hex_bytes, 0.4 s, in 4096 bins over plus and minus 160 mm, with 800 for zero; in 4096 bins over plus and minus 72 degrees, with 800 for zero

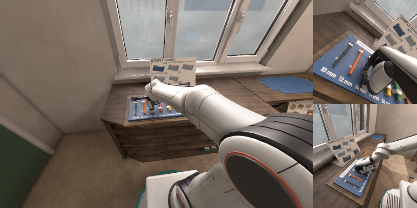R -37 533 529, 0 100 -1, -10 1 99, 0, tips 25 51 154, 26 80 157, 9 64 89, -14 60 80, -31 60 72. Base. Head -7 42. Camera 578, 0 67 74, 100 0 0

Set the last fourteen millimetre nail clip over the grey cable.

7F98057FB800800800F917F279E8217F7860822800800800800800800800800800800800800800800
